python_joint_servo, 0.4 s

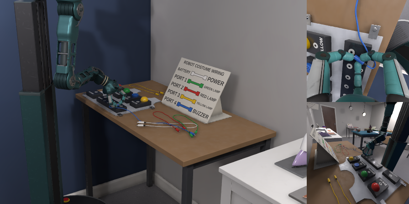R joints -74 -21 112 -52 -62 -110, 257 207 34, 29 10 -95, -90 -30 -30, 16, tips 0 -20 136, 13 7 137, -12 7 137. Torso joints 812. Base. Camera 657 -1979 825, -8 94 -33, 100 9 0
arm.servo_j([-1.293, -0.372, 1.949, -0.914, -1.078, -1.928])
arm.gripper.move(0.016)
arm.move_thumb(0.000, -0.020, 0.136)
arm.move_index(0.013, 0.007, 0.137)
arm.move_middle(-0.012, 0.007, 0.137)
torso.move(0.812)
base.move(0.000, 0.000, 0.000)

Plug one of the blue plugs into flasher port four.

arm.servo_j([-1.292, -0.370, 1.943, -0.915, -1.072, -1.923])
arm.gripper.move(0.000)
arm.move_thumb(0.000, -0.015, 0.134)
arm.move_index(0.008, 0.004, 0.133)
arm.move_middle(-0.007, 0.004, 0.133)
